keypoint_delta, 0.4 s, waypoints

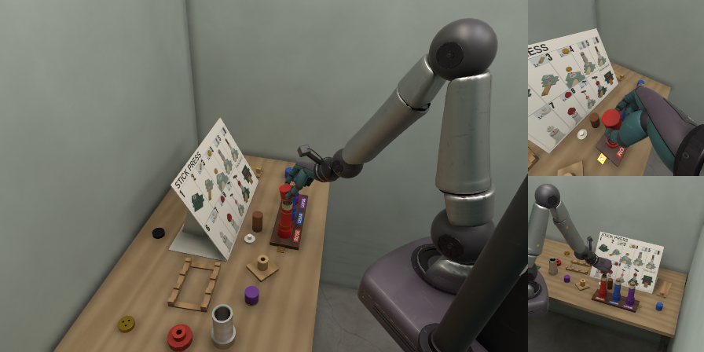R 93 633 813, -52 85 -4, -8 0 100, 20, tips 15 21 124, 14 68 126, 6 44 63, -10 42 56, -22 42 51. Base. Camera 834, 2 58 81, 100 -4 0

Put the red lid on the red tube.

R503502503499501515502501486t501513497i503486496m500501499r500500500l500500500
